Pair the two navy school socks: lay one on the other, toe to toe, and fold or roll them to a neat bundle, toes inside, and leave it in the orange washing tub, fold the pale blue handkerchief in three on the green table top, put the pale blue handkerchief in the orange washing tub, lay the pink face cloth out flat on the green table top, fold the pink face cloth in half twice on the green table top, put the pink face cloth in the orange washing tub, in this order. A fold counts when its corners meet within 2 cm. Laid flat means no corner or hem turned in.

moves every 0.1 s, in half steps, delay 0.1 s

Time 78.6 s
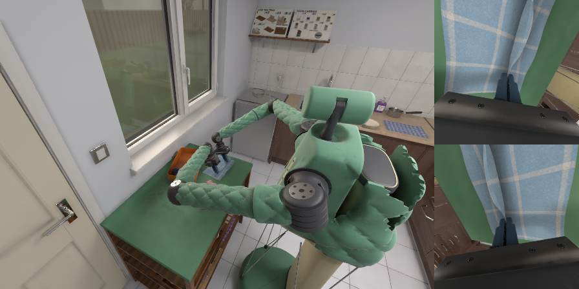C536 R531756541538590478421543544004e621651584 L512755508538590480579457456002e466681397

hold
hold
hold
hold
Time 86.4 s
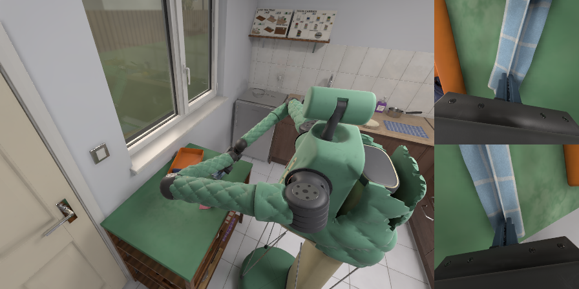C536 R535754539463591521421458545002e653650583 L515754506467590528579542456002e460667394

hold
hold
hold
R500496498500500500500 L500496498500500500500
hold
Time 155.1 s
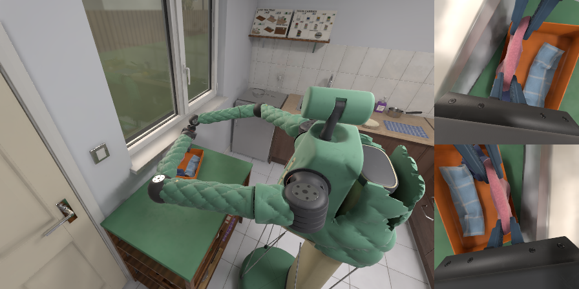C536 R446726551460588474409464520015e594658578 L443726528468587537593537492014e453658382

R537560492501502508500 L537560492503498508500
R549554489501502508500e530524503 L549554489501498506500
R555548489 L554550487502500504500
R553544489 L553546489e515532516
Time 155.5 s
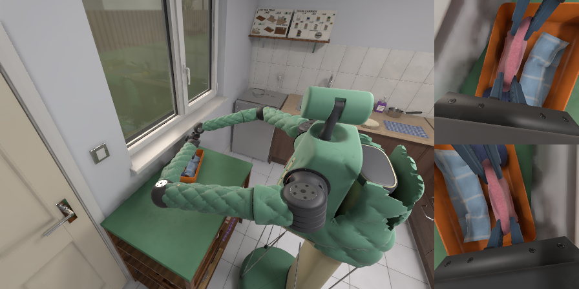C536 R453740550454586476411459521015e602663579 L450740527464585538591541493014e455666382

R547540491 L547540491e515528516
R537530492 L537528492
R520514496 L521516494
hold
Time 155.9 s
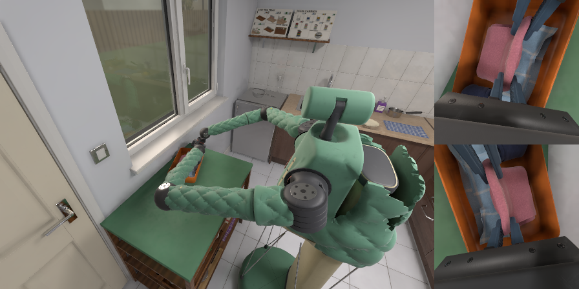C536 R463749548454585476412458521015e609665580 L460748525463585538590542493014e457671383

hold
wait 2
R502496498
R504496498 L504494498
hold
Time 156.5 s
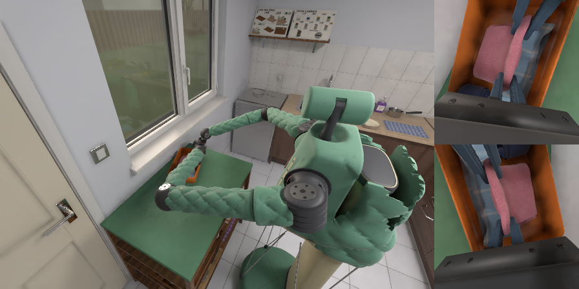C536 R464749548454585476412458521015e610665580 L460749525463585538591542493014e457672383

hold
hold
R500496498500500500525 L500496498500500500526
hold
R502496498
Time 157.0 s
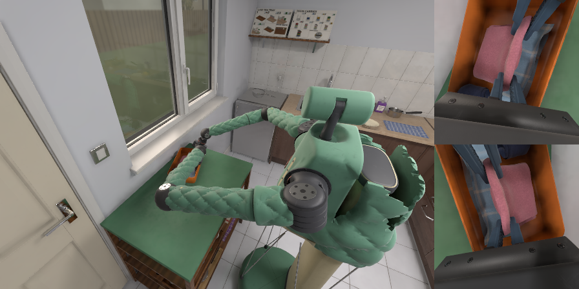C536 R464749548454585475412458521022e610665580 L461749525464585538591542493014e457672383

hold
hold
hold
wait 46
R504478496 L506478497
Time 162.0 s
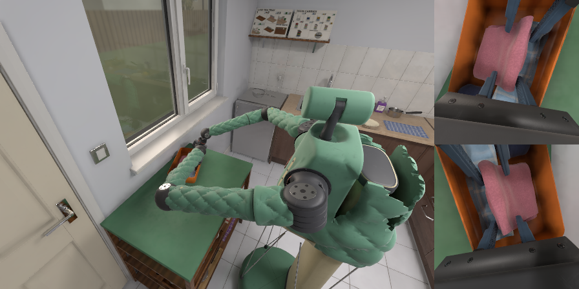C536 R464749548454585475412458521040e610665580 L461749525463585538591542493040e457672383

R513444495 L513444493
R526410501 L525410486
R543392508 L539394472e485454492
R551390515 L544394464e483448488
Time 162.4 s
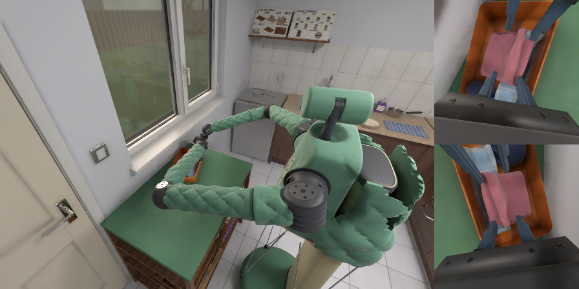C536 R467740548454585476412458521040e614661581 L463739524464585538591542493040e455667382

R553400517 L544402464
R545420515 L537422468
R535438514 L529438473
R523458508 L520460482
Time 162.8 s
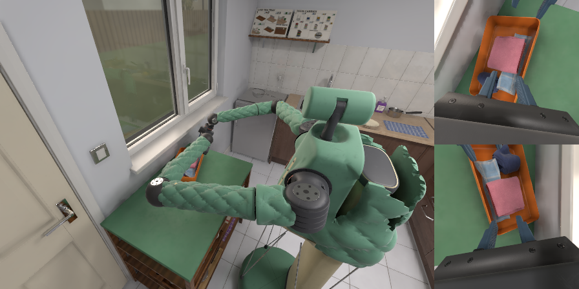C536 R478718552454585476412458521040e627653584 L473717517463585538590542493040e451657377

R510478501e496490502 L509480491
Re486496501
hold
hold
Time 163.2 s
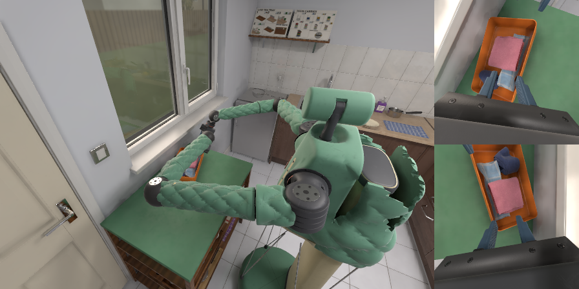C536 R480714553454585475412458521040e630650585 L474714515464585538591542493040e451655376

hold
hold
hold
hold
